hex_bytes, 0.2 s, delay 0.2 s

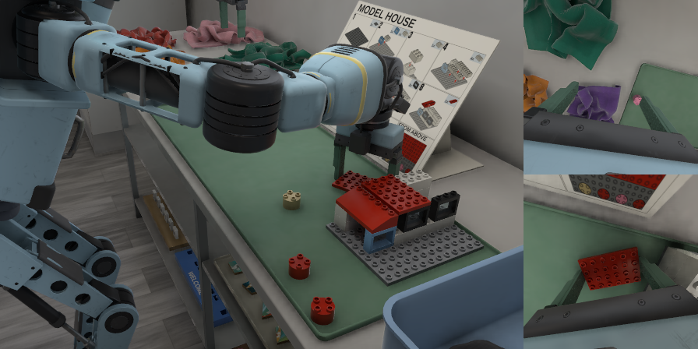R 192 472 801, 0 100 0, 79 0 -61, 95. L -82 328 1406, 0 100 0, 44 0 -90, 110. Base. Camera 490, 0 50 87, 100 0 0

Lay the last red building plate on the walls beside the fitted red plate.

80981362D80080080039E800800800800800800000800800800
